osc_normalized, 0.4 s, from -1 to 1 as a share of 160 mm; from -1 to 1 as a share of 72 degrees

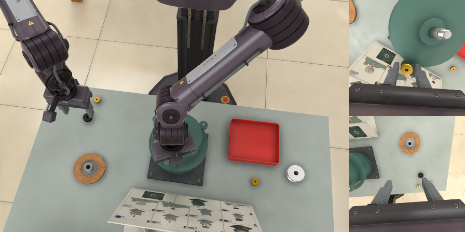R 469 -285 310, 0 0 -100, 1 -100 0, 65. L 541 6 230, 1 0 -100, -45 89 0, 34. Base. Camera 842 75 1178, -42 -8 -90, -16 99 -2

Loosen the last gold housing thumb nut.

[0.000, 0.000, 0.000, 0.000, 0.000, 0.000, -0.18, -0.001, 0.000, 0.001, 0.003, 0.000, 0.358, 0.76, 0.000, 0.000, 0.000]
